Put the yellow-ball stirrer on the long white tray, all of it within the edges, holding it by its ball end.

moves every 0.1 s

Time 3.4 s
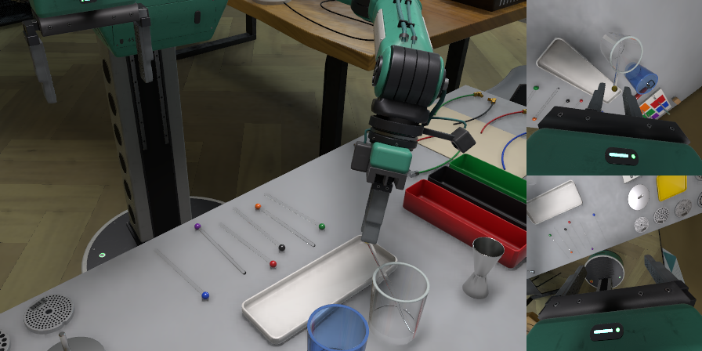C534 R446572411500600501413501451110e358531436 L534623396481592465482461409034e552569510

L499506498
hold
hold
L500499502500500499476
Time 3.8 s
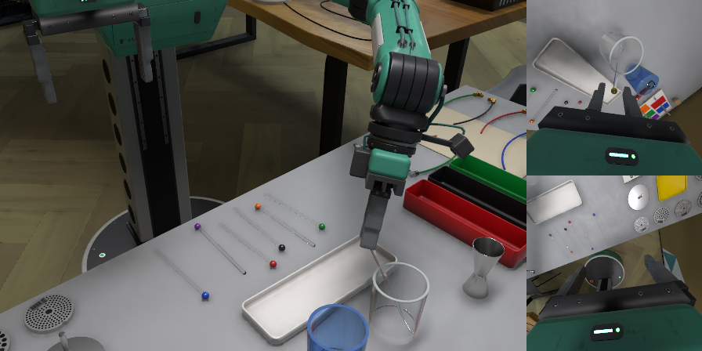C534 R446572411500600501413501451110e358531436 L534624396481592464482461410034e551570509

hold
hold
hold
L500499502499500500497
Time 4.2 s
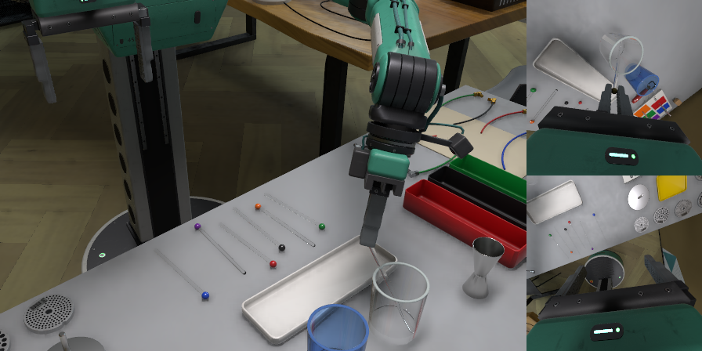C534 R446572411500600501413501451110e358531436 L534624396482592464482461410011e551569509

hold
hold
hold
L499491503501497501500
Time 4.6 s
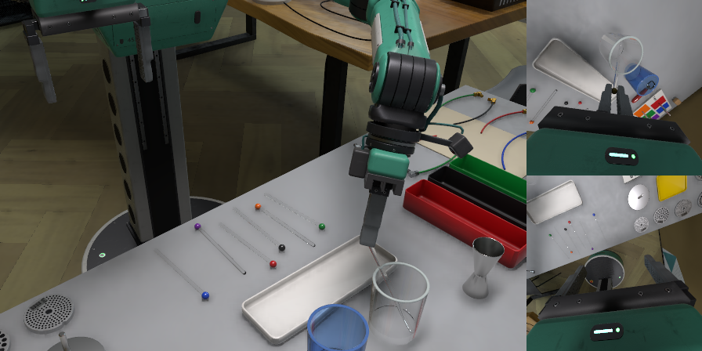C534 R446572411500600501413501451110e358531436 L533624396482591464483461410011e551570509

L496482504502494501500
L492470505503489500500
Re504501499 L488461506504485499500e495473495
L484459504505482498500
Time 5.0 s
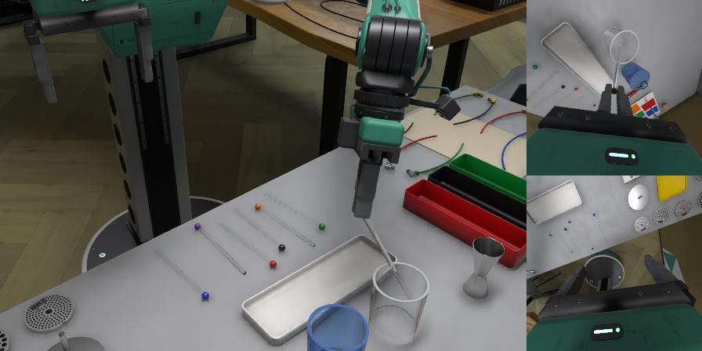C534 R446572411500600501413501451110e358531436 L530611397489593466499466406011e551562509

L482462502505482499500
L483471500504485499500
L487480499502489499500
L493490500501494500500
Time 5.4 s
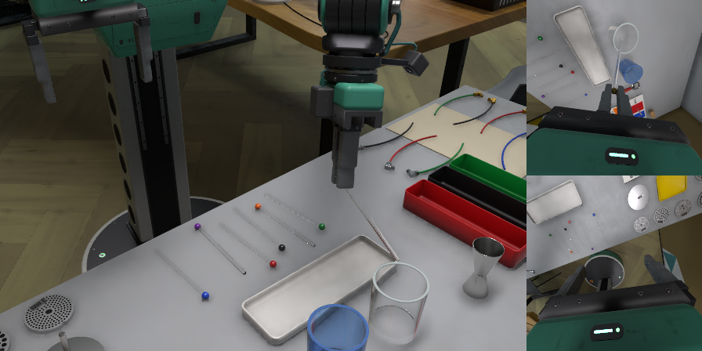C534 R446572411500600501413501451110e358531436 L523600397497595469518470406011e545553505

L499495501
L501498502500500500500
hold
L499500503
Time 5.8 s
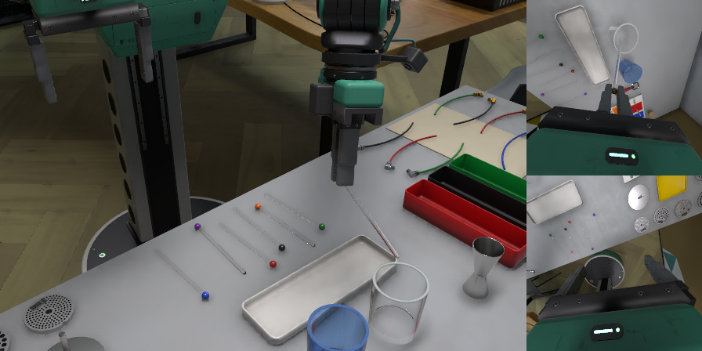C534 R446572411500600501413501451110e358531436 L523599397497595469519470406011e545552505

L498502508501496500500
L497506514502491499500
L497515522503487499500
L496527527504484499500e510504506
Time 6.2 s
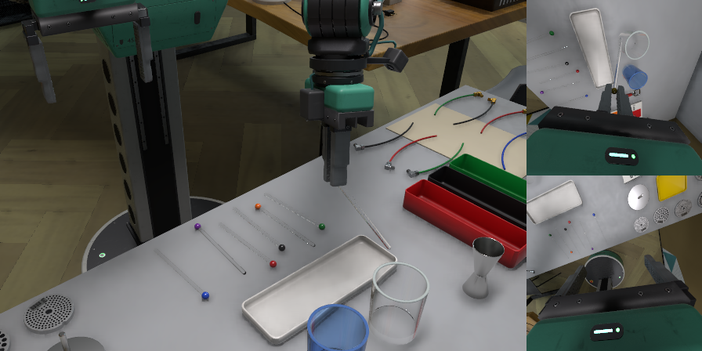C534 R446572411500600501413501451110e358531436 L522605403502596473532473409011e548553507

L496537527505482498500
L495540523505482498500
L494541516505482499500
L493538507504483499500
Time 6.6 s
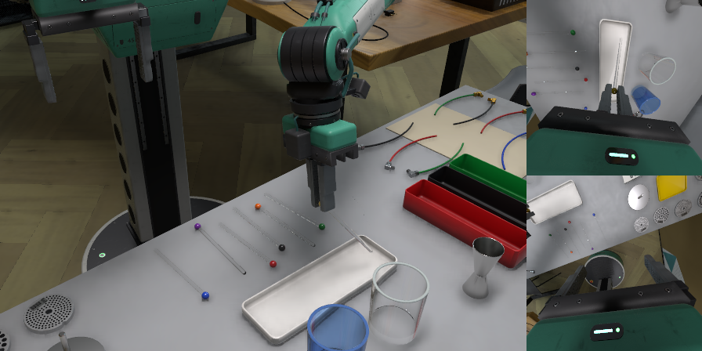C534 R446572411500600501413501451110e358531436 L519622411511598481555478419011e550558508

L488532495502489499500
L484527486e472516482
L484526483e470517482
L486528483e468519482
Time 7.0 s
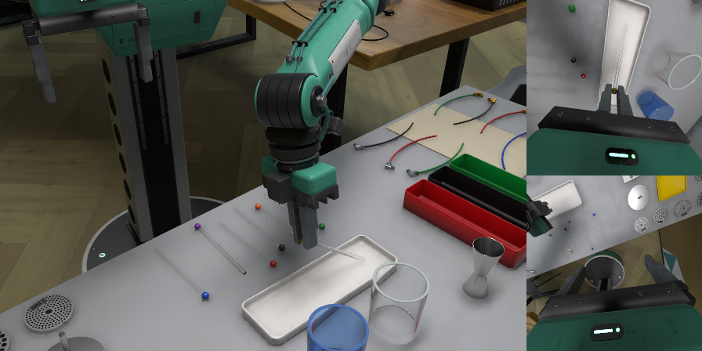C534 R446572411500600501413501451110e358530436 L513635405513598484560479423011e540564501

L490530485500500500500
L493530487
L497528491
L499523493
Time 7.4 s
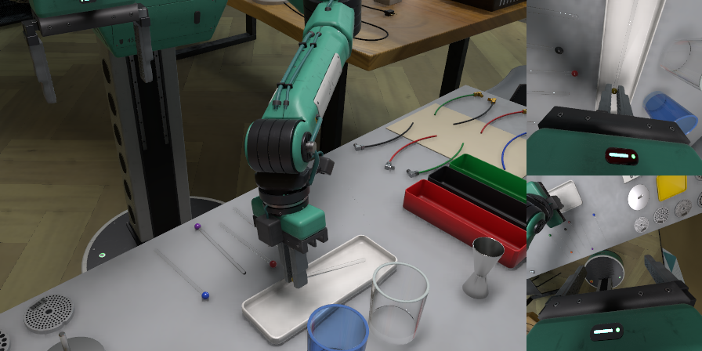C534 R446572411500600501413501451110e358530436 L510648399513598484560480423011e528573497

L500517496
L500511499
L501504500
hold
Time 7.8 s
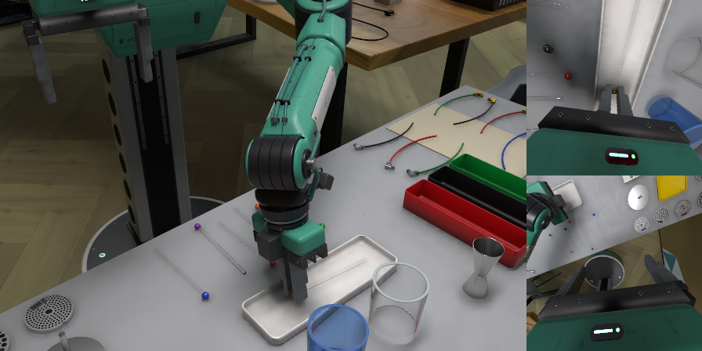C534 R446572411500600501413501451110e358530436 L510652398513598484560479423011e524577496

L500499502
hold
L500499502500500500510
hold
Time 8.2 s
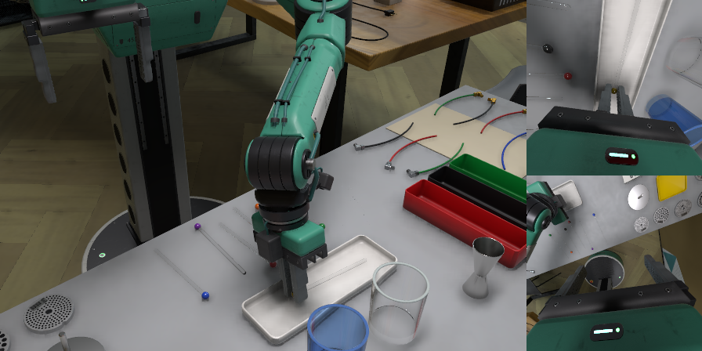C534 R446572411500600501413501451110e358530436 L510652398513598484560479423020e524577496

hold
hold
L500497502
L500490503
L499480503
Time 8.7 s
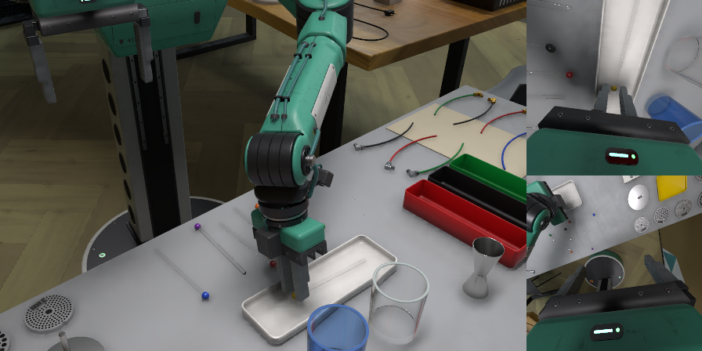C534 R446572411500600501413501451110e358530436 L510650398513598484560479423021e525576496

L498467504
L498457505e509475502
L498453506e508473501
L498454506e506475502
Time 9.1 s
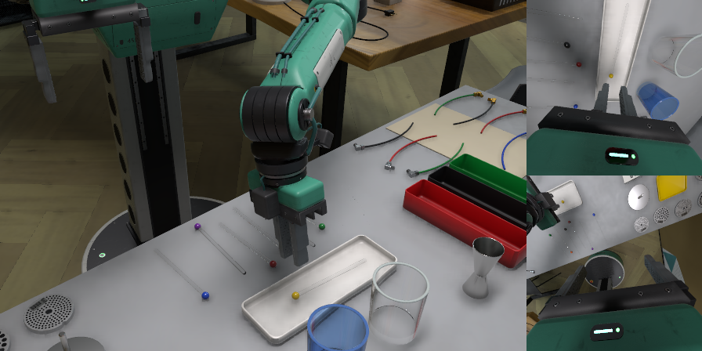C534 R446572411500600501413501451110e358531436 L509632400513598484560479423021e530566497

L497464505
L498476503
L499488502
hold
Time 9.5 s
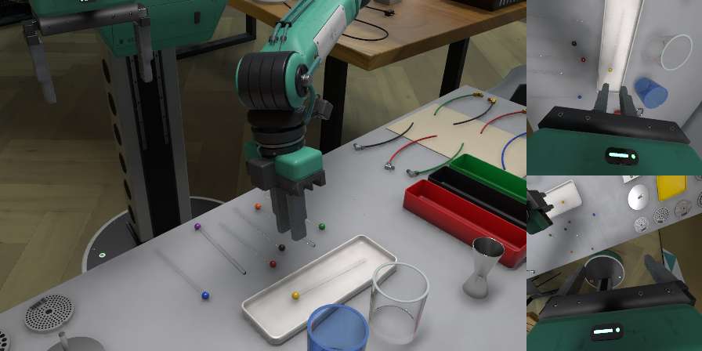C534 R446572411500600501413501451110e358531436 L508624400513598484560479423021e532560497

L501499502
hold
hold
hold
